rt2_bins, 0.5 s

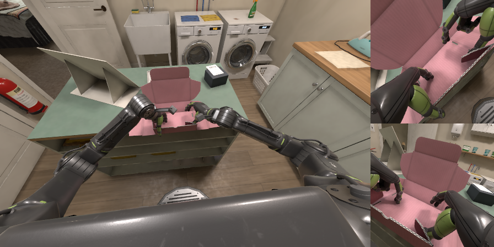R 488 -77 892, 18 46 -87, 95 14 27, 66, tips 15 8 125, 24 89 125, 6 89 125, -10 40 66, -22 39 60. L 449 70 879, -23 0 -97, -95 20 22, 86, tips 15 3 124, 24 -96 126, 7 -100 124, -10 -40 66, -22 -39 60. Base. Head -6 55. Camera 90 -9 1403, 57 -6 -82, -11 -99 0

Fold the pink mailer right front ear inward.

0 135 116 128 128 128 130 67 128 125 127 128 128 128 128 128 128 128 128 128 128 128 128 128 128 128 128 128 128 16 127 128 127 128 128 128 128 132 129 128 128 128 128 128 128 128 128 128 128 128
